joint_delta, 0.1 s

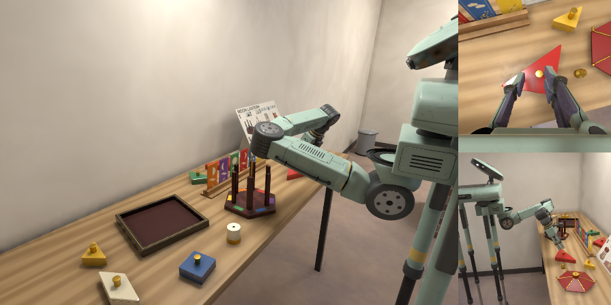R joints -12 105 77 120 100 94 -91, 589 -346 93, 46 -15 -87, -31 -95 0, 36. Torso joints 618. Base. Camera 230 751 517, 53 -78 -34, -83 -56 0

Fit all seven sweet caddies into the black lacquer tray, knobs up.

R533505525481506518431492 B500500500
